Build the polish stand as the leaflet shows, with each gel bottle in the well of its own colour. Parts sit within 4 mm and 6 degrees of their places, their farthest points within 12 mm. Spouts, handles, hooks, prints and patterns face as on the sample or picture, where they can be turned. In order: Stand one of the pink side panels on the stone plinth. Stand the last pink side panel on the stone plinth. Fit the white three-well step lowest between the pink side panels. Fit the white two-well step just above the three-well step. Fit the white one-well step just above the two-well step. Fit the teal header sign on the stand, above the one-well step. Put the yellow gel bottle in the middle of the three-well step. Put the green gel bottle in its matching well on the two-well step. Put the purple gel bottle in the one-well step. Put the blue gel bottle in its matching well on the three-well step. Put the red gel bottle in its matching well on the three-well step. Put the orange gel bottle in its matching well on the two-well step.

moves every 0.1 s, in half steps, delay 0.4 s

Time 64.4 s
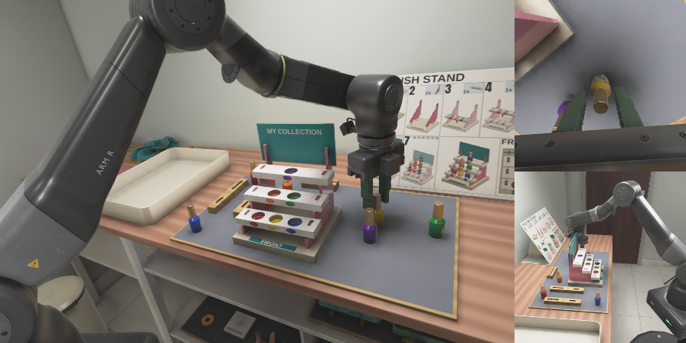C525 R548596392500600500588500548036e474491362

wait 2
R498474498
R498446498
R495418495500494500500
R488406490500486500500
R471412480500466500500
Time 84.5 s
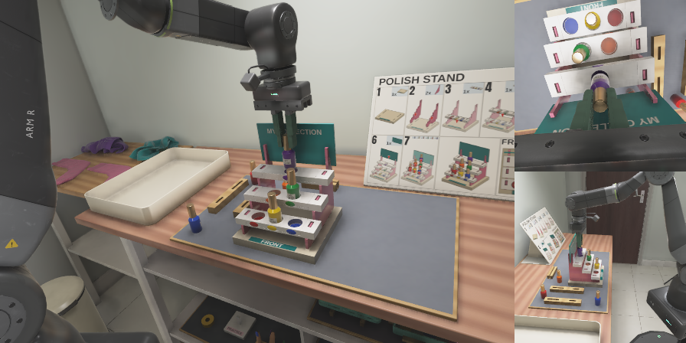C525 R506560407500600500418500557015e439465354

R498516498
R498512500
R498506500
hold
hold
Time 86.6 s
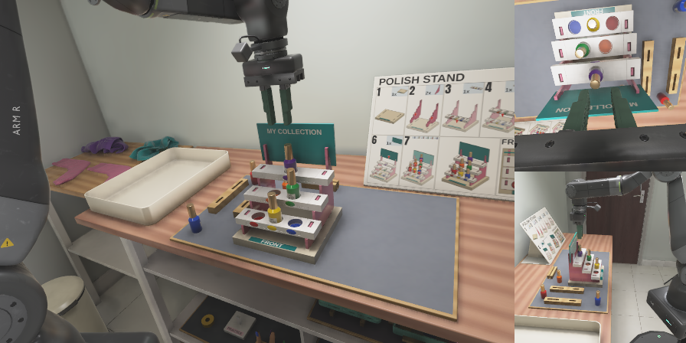C525 R502546407500600500412500547026e434463351

R416558502500446500500
R416558502500446500500
R416556502500446500500
R416556502500444500500
R416558500500444502500
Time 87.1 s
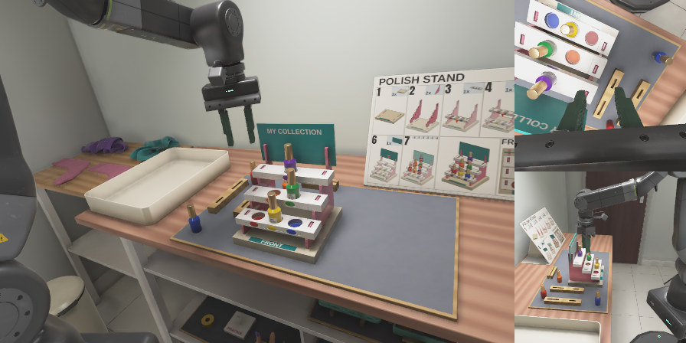C525 R480557408500600500400500498035e424459346

R418556501500446502500
R424554502502450500500
R432550503502456500500
R453544501500470500500
R474536499500484502500
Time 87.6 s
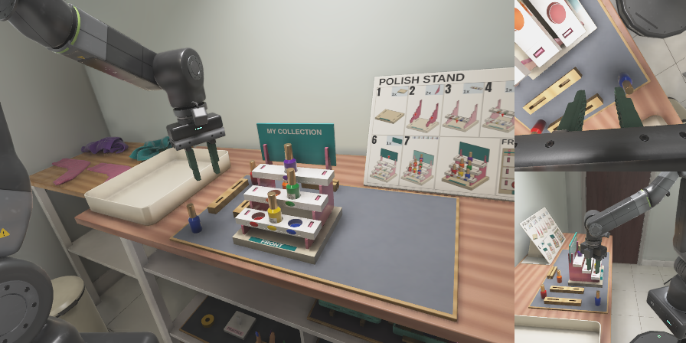C525 R457573409500600499415500448035e417458347

R490520498
hold
R500498498500500500500
hold
R498502500
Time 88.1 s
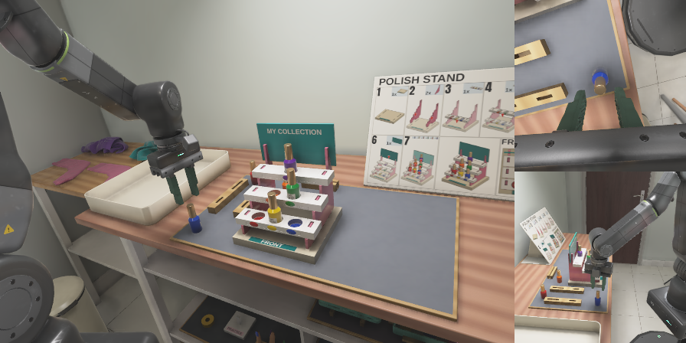C525 R444585409500600500434500425035e414459353

R498516500
R500530498
R500534498
R500532498
R498518500
R498504500
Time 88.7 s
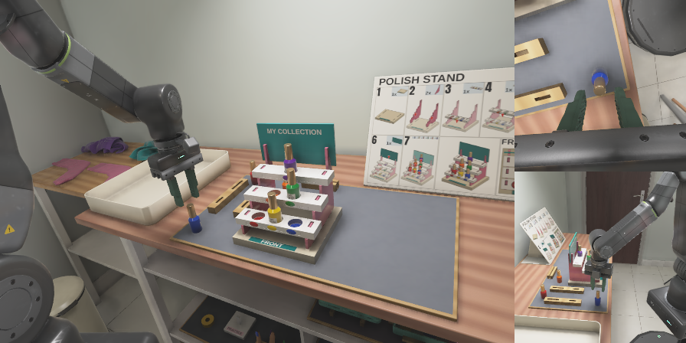C525 R443587409500600500434500425035e414460354

hold
R500500498500500500464
hold
hold
hold
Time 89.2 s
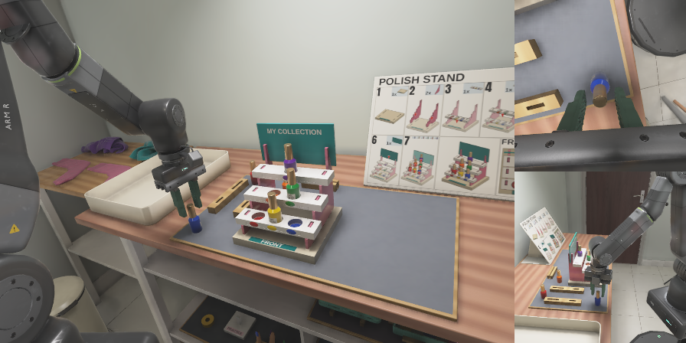C525 R443593410500600500434500425035e415462360

hold
hold
hold
hold
hold
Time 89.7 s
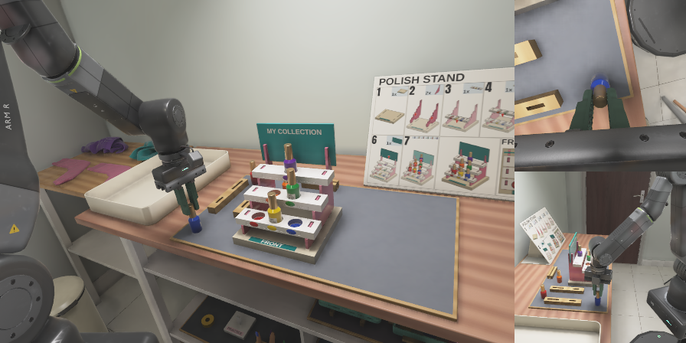C525 R444594410500600500434500425016e415462360

hold
R500498498
hold
R500500498
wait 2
R500476498500502498500
R505452495500508498500
R519434487502524500500
R536428482500542500500
R547436478500556500500
R552452475500564500500
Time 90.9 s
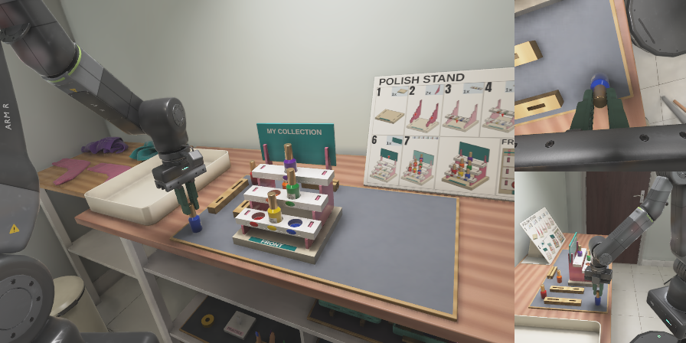C525 R444592410500600500434500425015e415462358

R554464472500568500500
R556470472500570500500
R556470474500568500500
R554470474500568500500
R554470474498568500500
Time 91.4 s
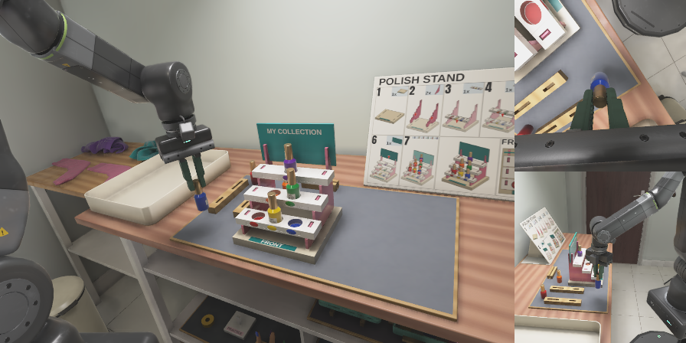C525 R454575405500600500409500459015e415457345

R556468474498568500500
R554470474500568500500
R554470472500568498500
R554470474500568498500
R554470474500568500500
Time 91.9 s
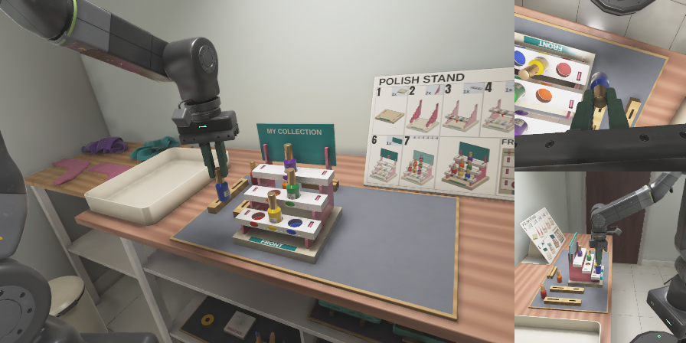C525 R469567397500600500403500524015e419456340

R556470474500568500500
R556470474500568500500
R554476474500570500500
R552486473498568500500
R550512475498564500500
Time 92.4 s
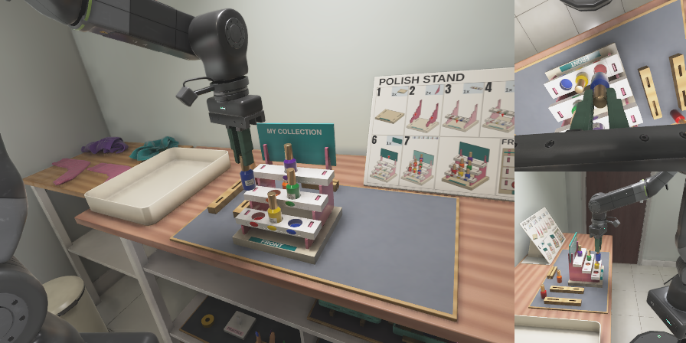C525 R485559390500600500438500578015e422456338

R545542478500556498500
R527572487500536498500
R509586494500514500500
R500576498
R496554499500500498500
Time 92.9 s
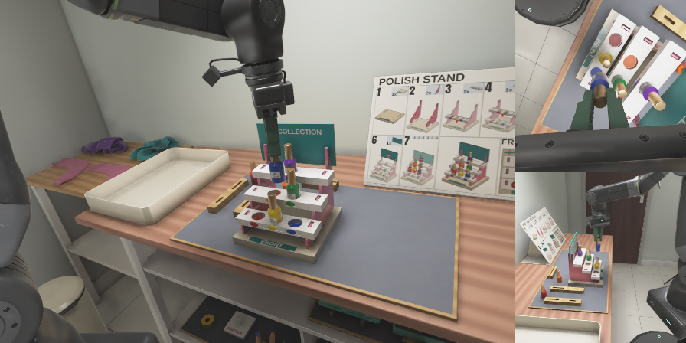C525 R500555383499600500498500600015e429458339

R496526499
hold
R498498498
hold
hold
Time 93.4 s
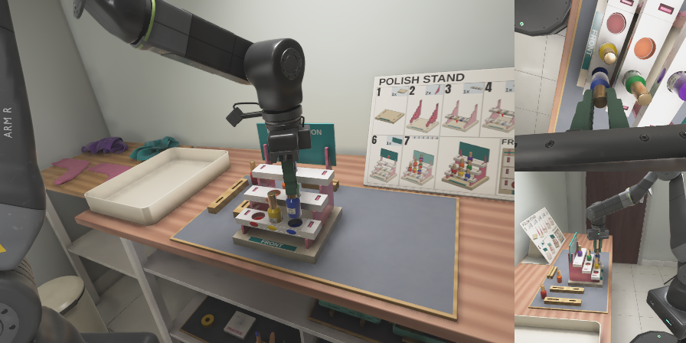C525 R504575381500600500514500599015e438462345

R498502500500496500500
R498506500500492500500
R498508500500490500500
R498508500500492500500
R498512500
R496516499
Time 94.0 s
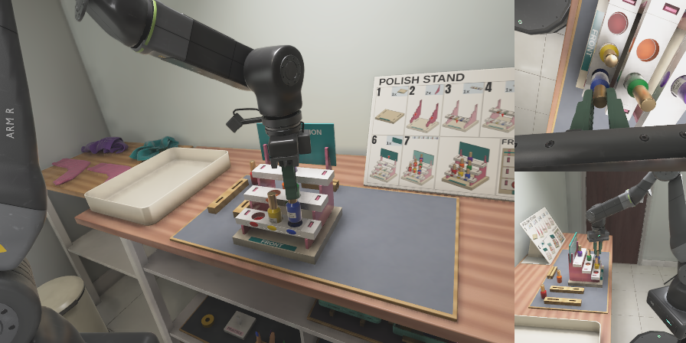C525 R504576381500600500512500599015e439462345

R496516499
R498512500
R498506500
R498502498
hold
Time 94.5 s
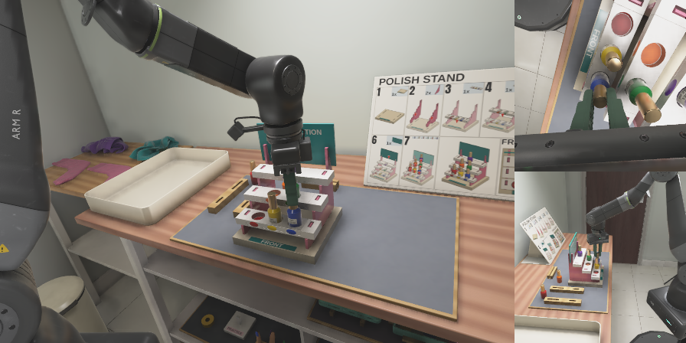C525 R504580381500600500508500600015e440463347

hold
R498500500500500500511
hold
hold
hold
hold
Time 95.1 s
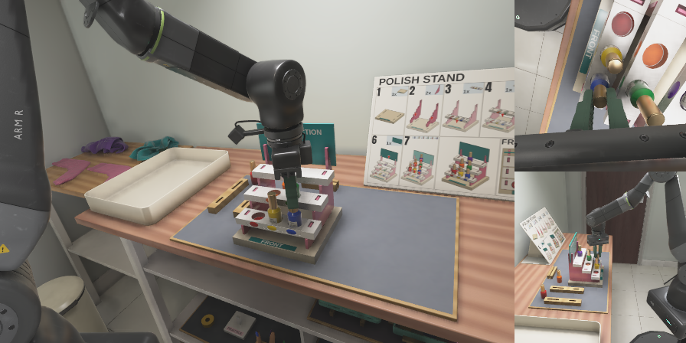C525 R504581381500600500508500600015e441464347

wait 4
R496496499
hold
hold
hold
R498476500
R496448499
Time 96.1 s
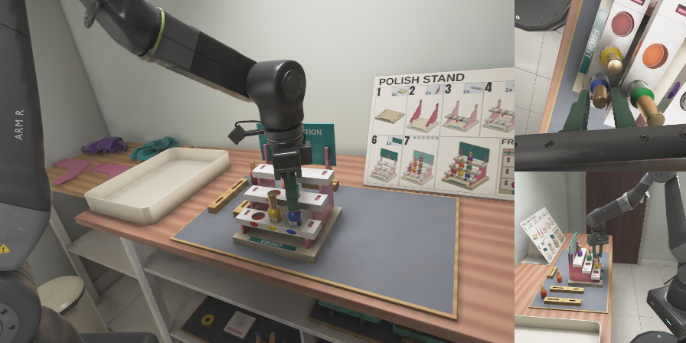C525 R504581382500600500508500600026e441464347

R487422506500504500500
R474414517500512500500
R450432537500524500500
R430462556500534500509
R424488569500542500500
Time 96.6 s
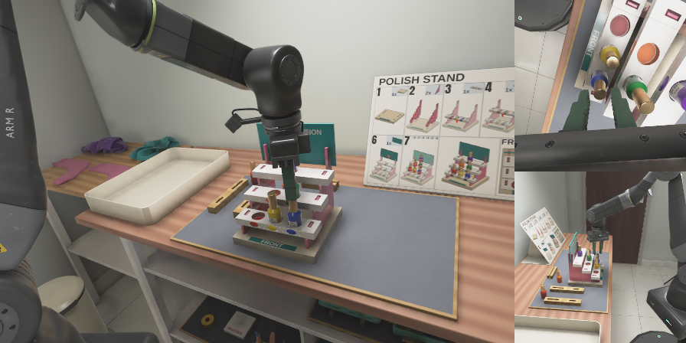C525 R503574382500600500508500600026e438462345

R427506576500546500500
R435514583500548500500
R442516589500548500500
R451516595502550500500
R461516596502552500500
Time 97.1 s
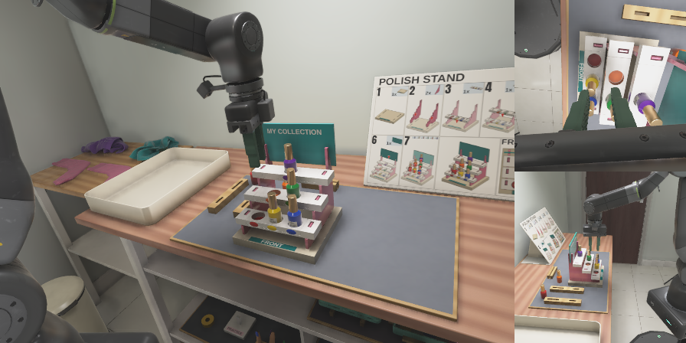C525 R488562396500600500537500593026e427458342

R475516601502552502500
R486516603502550500500
R497514603502550500500
R505514603502548500500
R515516603502546500500
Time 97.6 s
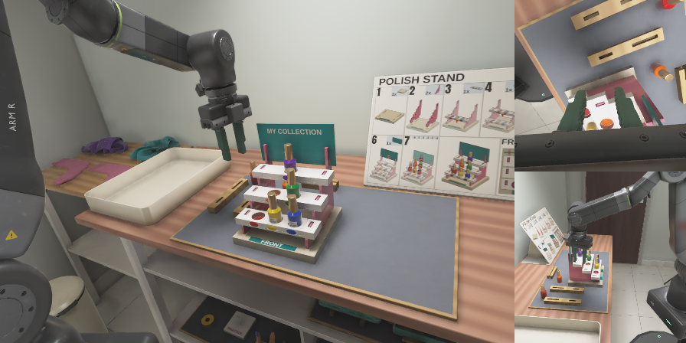C525 R475566421501600499576500566035e425462355

R522522598500544500500
R527540584500538500500
R524558566502528498500
R515560538502516498500
R505548515502508500500
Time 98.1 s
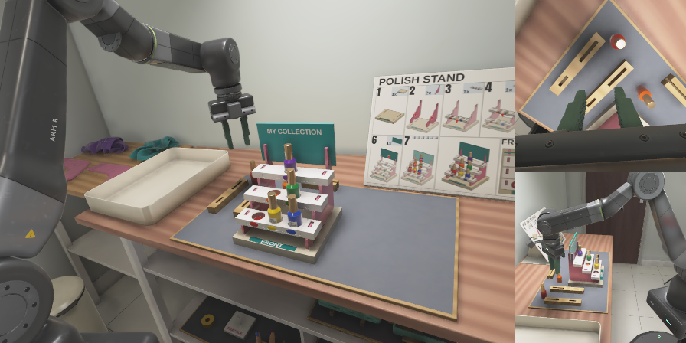C525 R476571451500600500597500525035e429475377

R502526502
hold
hold
hold
R498518498
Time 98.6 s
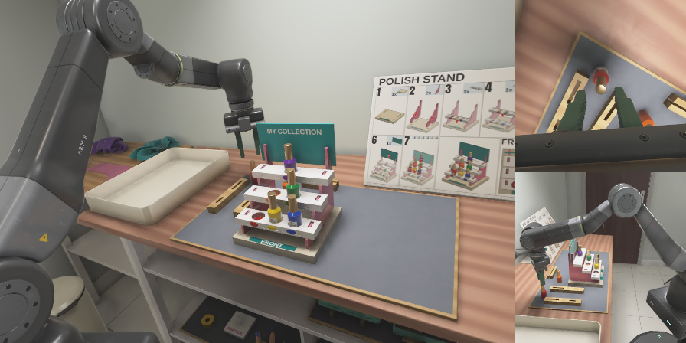C525 R481585463500600500600500506035e435489391

R498538498
R498546498
R498540498
R498522498
hold
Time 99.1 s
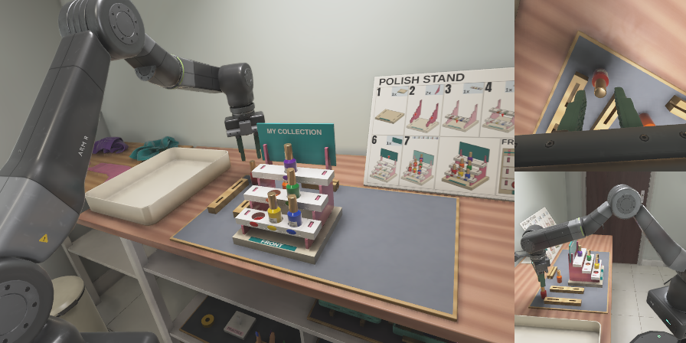C525 R481588463500600500600500506035e435490392

hold
R498498500500500498464
hold
hold
R498498498
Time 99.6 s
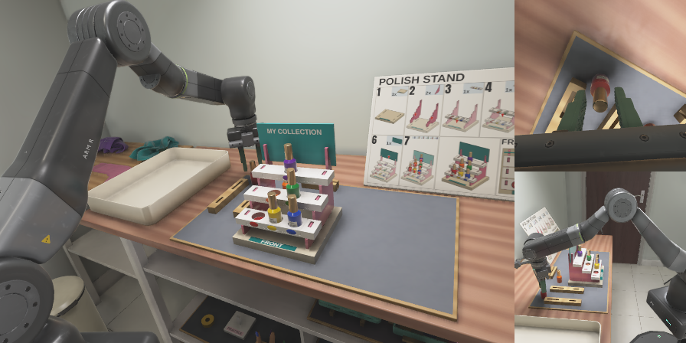C525 R481595463500600500600500506035e436493394

hold
hold
hold
hold
R496476497500498500500
R493452493500492500500
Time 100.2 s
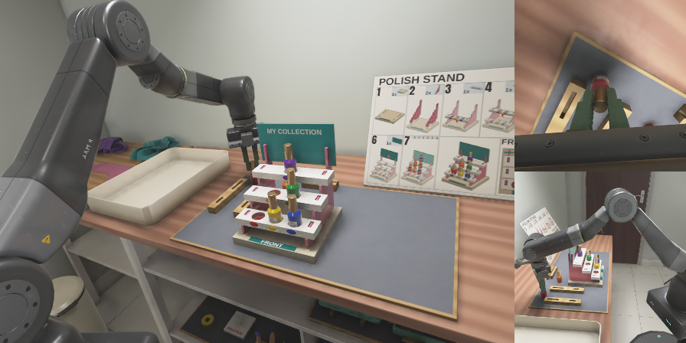C525 R481595463500600500600500506016e436493394

R482432478500478500500
R470428464500462500500
R463438450500446500500
R460458443498436500500
R464472442498434500500
R469480441500432502500
R473482440500432502500
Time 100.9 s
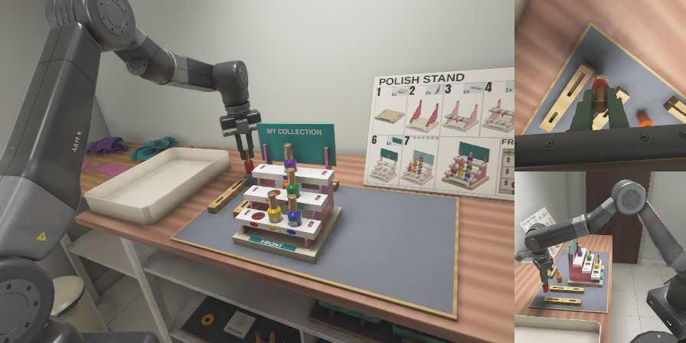C525 R477583459500600500597499523016e432484387

R477482441500432500500
R483484442500432500500
R487484442498434500500
R493482442498434500500
R497482442500432500500
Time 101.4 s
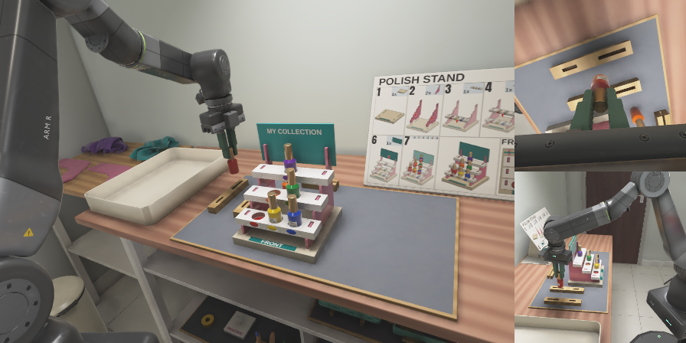C525 R468575443500600500565500576016e426472374

R503482442500432500500
R507484444500432500500
R511484445498432500500
R515482444498432500500
R521482443500432500500
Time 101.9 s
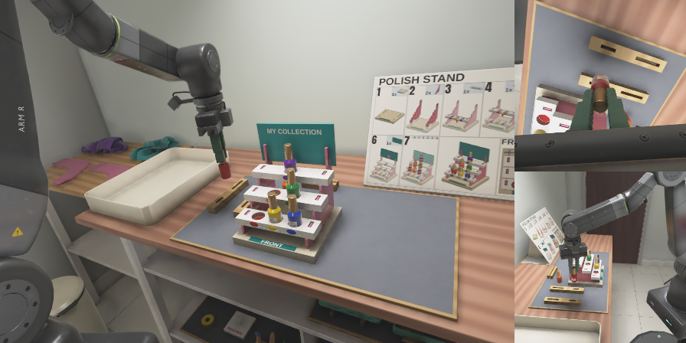C525 R465571428500600500506500600016e422464361

R527482444500432500500
R531484445500432500500
R535486446500432500500
R541494445498432498500
R543506447498434498500
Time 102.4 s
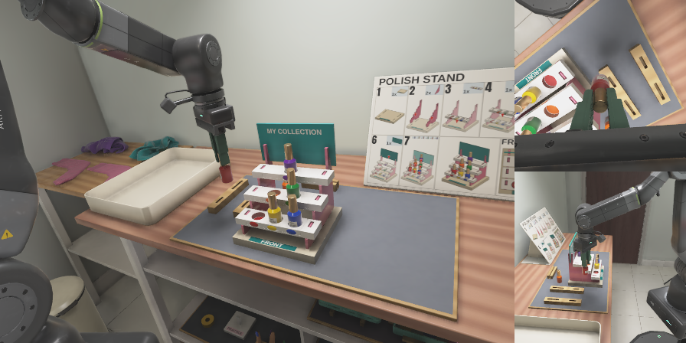C525 R469566412500600500444500583016e421459350

R541532455500442500500
R535556464500454500500
R521560477498474500500
R506548491498490498500
R498526498
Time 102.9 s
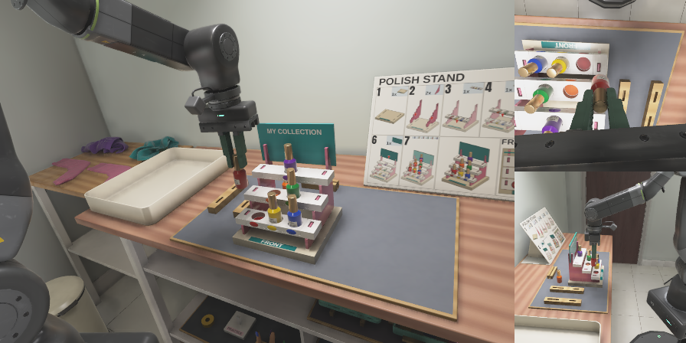C525 R480565398500600500406500533016e423457343

hold
hold
hold
R498504500502498500500
R496512497502496500500
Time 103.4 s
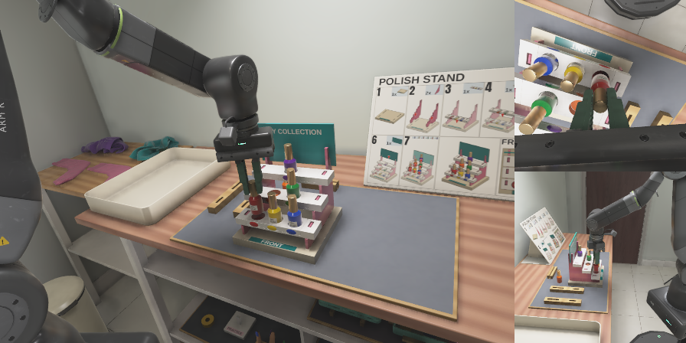C525 R485578392500600500401500511016e429460347

R496516497
R498518500
R500516500
R498514498
R498508498
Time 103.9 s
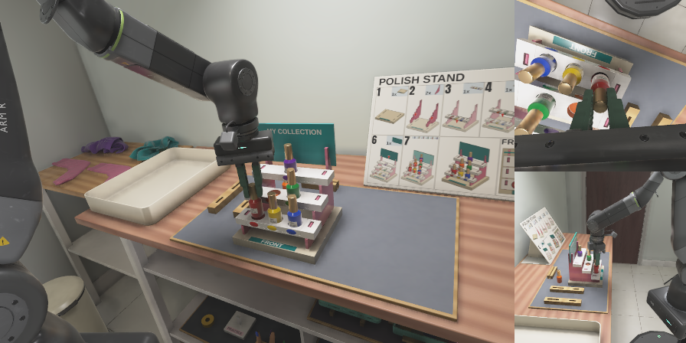C525 R485580392500600500400500509016e430460348

hold
hold
R498500500500500500511
R498498500
hold
hold
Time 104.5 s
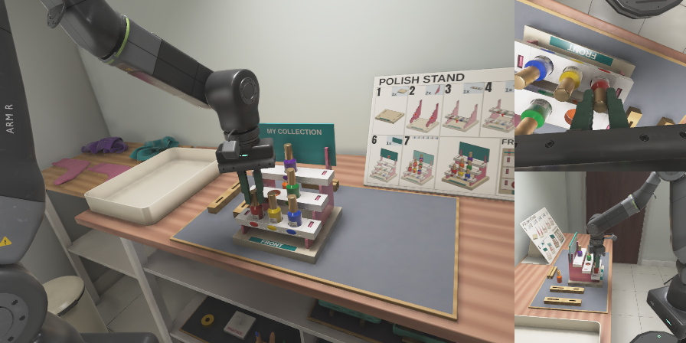C525 R485583392500600500400500509016e431461350

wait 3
R498474498
R498448498
R498422500
R499404504500502500500
R505398515500512500500
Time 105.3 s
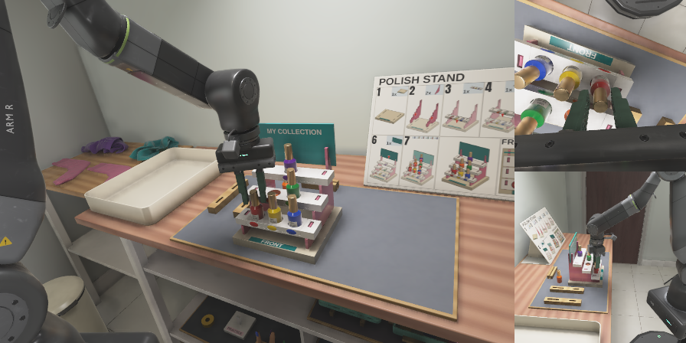C525 R485583392500600500400500509027e431461350

R512404531500522500509
R522422555500536500500
R530440577500550500500
R534458588500558502500
R537468593500562500500
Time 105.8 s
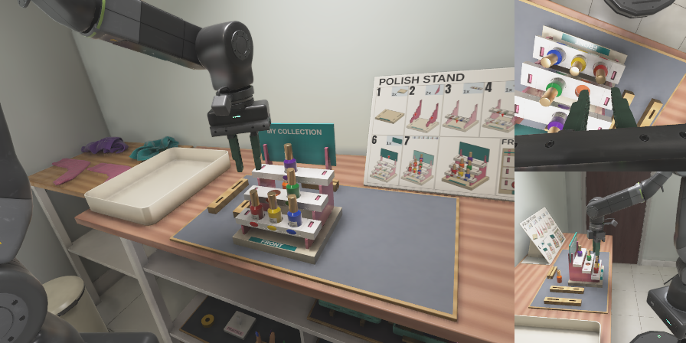C525 R485561394500600501401500513027e424457341

R537470595500564500500
R537474595500564500500
R536494590500562500500
R533522582502556500500
R522558555502538498500
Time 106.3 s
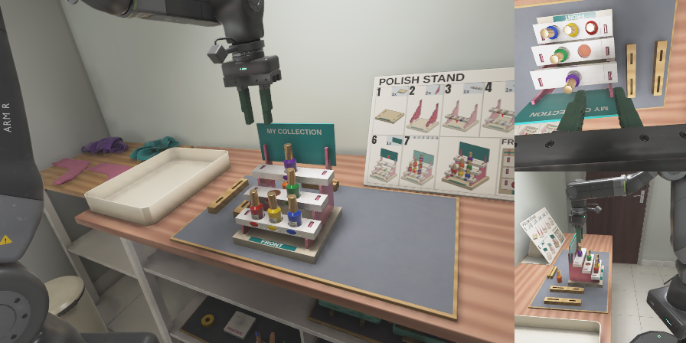C525 R494546414500600500418500557036e430462352

R509588526500518498500
R501600506502506498500
R498604500502502500500
R498604498
R498600498
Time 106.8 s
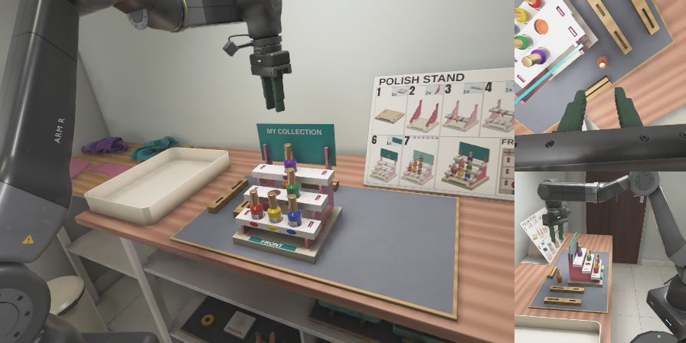C525 R503549437500600499457500590036e441474370

R498578498
R498554498
R498526498
R498506498
hold
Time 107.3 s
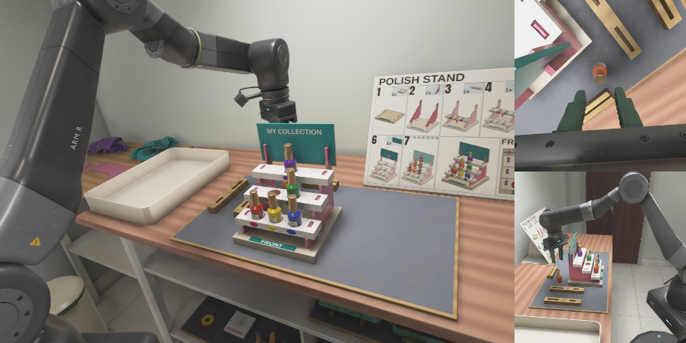C525 R504578438500600500460500592036e445481377

hold
R498514500
R496530499
R496536499
R498530498
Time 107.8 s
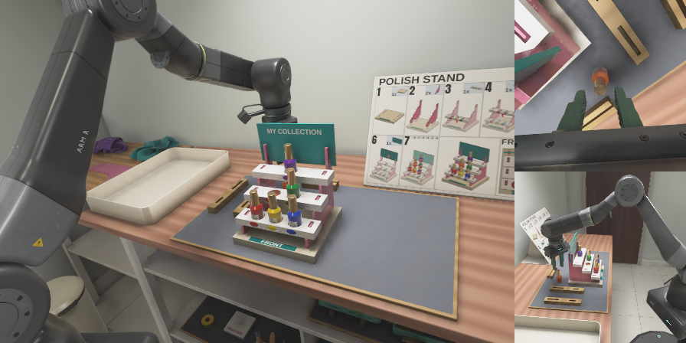C525 R504585438500600500460500592036e446484379

R498516498
R498504498
hold
R498498500500500500464
hold
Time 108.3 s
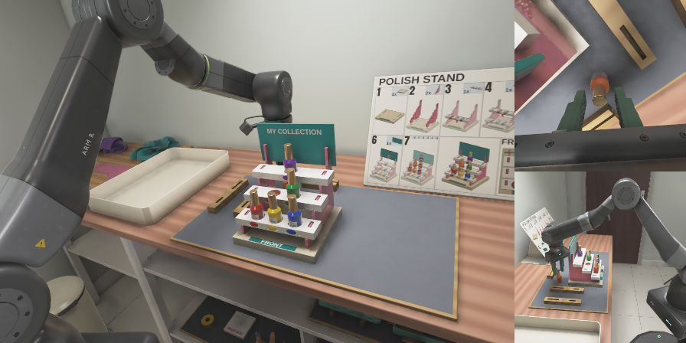C525 R504593438500600500460500592036e448486381

hold
hold
hold
hold
hold
hold
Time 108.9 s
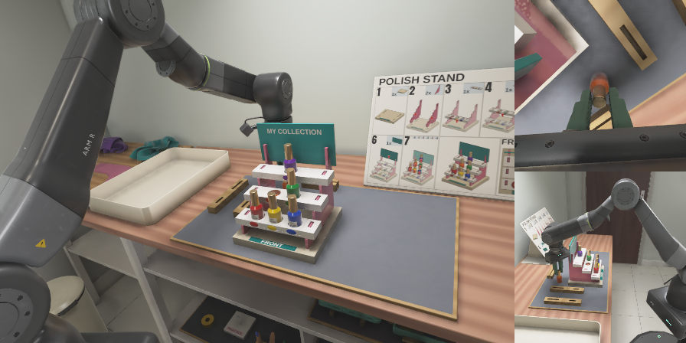C525 R504593438500600500460500592016e448487382

R498474498
R498448498
R498420498
R496402497
R498392500
R498392500
R498394498
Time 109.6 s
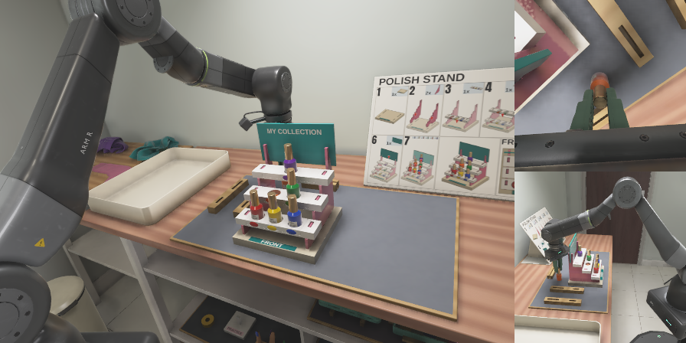C525 R504588438500600500460500592015e447484380

R496394497
R496392497
R496394491500502500500
R492404470500508500500
R488420447500514500500
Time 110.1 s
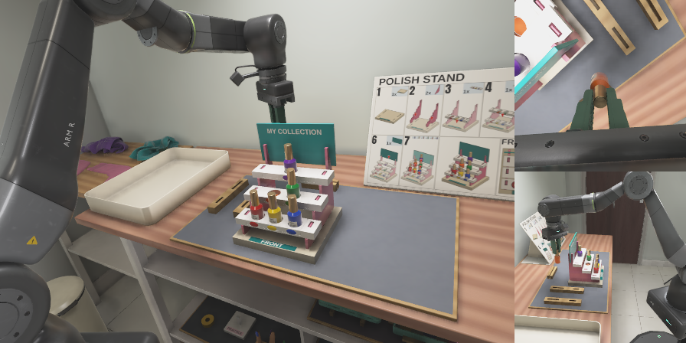C525 R504560438500600500460500592015e442477373

R480446423500520500500
R477472406500526500500
R475492397500528500500
R475506397498528500500
R479530408498524500500
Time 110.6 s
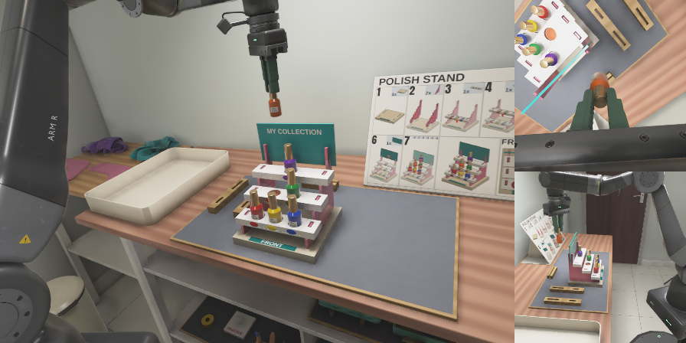C525 R502533432500600500465500594015e438470365

R482558425500520500500
R488582455500512500500
R494596480
R499602496498502500500
R498598500
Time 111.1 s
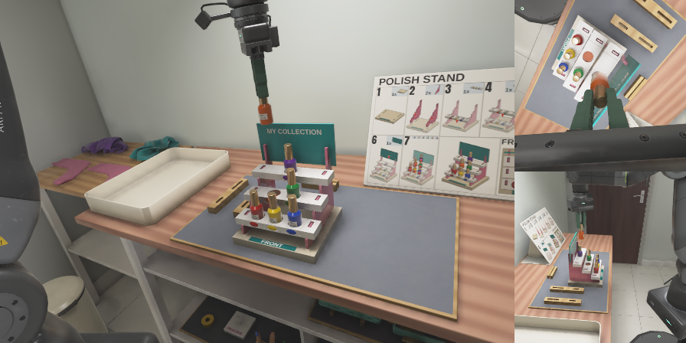C525 R496533406500600500489500599015e428459345

R498578500
R498554500
R498526498
hold
hold
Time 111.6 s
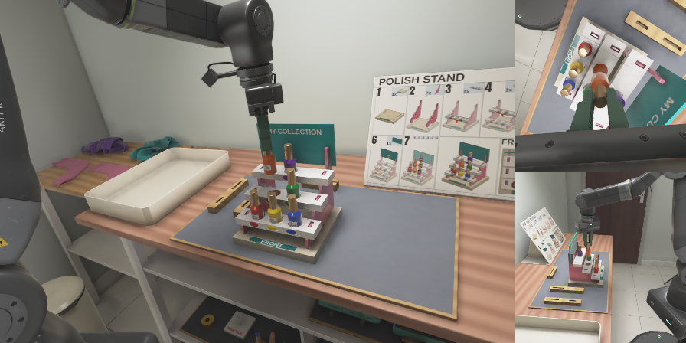C525 R495559400500600499495501600015e431460347

hold
R498504500502496500500
R498512500502492500500
R498516500
R498516500
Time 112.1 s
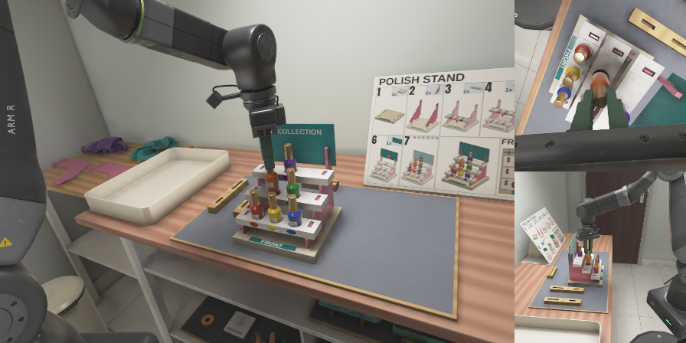C525 R495567400500600500495500600015e433462350

R496516499
R496514497
R498508498
hold
hold
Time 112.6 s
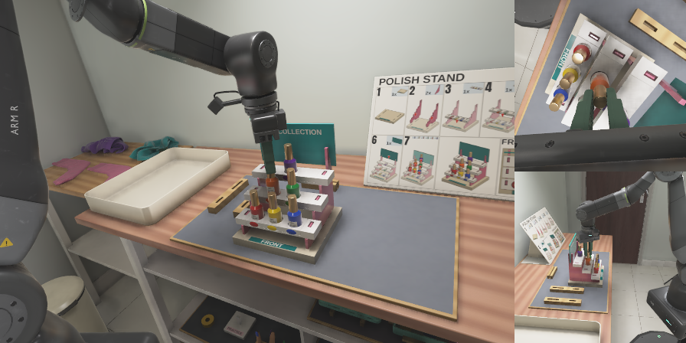C525 R495570400500600500492500600015e434462351

R498498500500500498512
hold
hold
hold
hold
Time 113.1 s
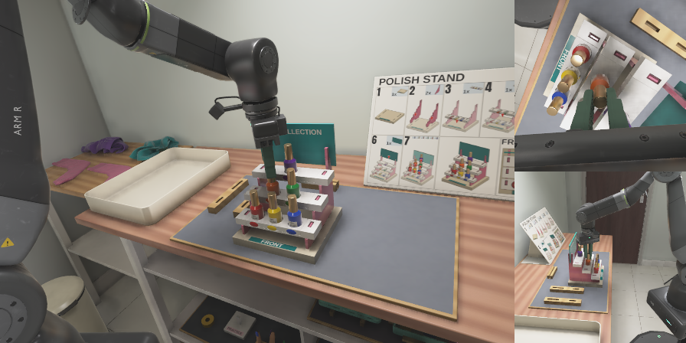C525 R495572400500600500492500600015e434463351

hold
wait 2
R498476498
R498454498
R497434495
R495422495500500500511
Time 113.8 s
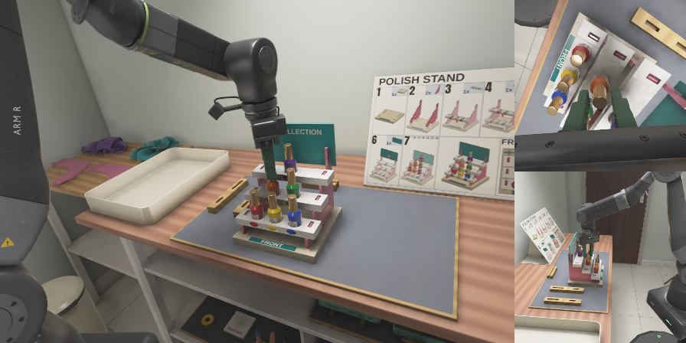C525 R495572400500600500492500600027e434463351

R489414484
R483414472498500500526
R477414463
R475420461500500500513
R478436465
